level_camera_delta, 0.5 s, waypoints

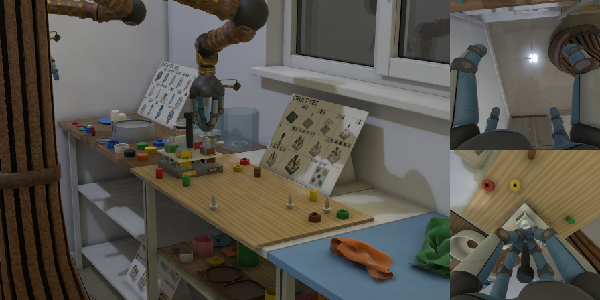R -63 517 2330, 0 100 0, -87 0 -49, 4, tips 0 -11 180, 12 0 179, 0 13 180, -12 0 179. L -772 389 2687, 0 100 0, 94 0 -33, 195, tips 0 110 179, 110 0 179, 0 -110 179, -110 0 179. Base. Camera 698, 0 25 97, 100 0 0

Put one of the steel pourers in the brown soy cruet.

R500500498500500500496t500511494i484500491m501484491r513500492 L500500499 B500500500
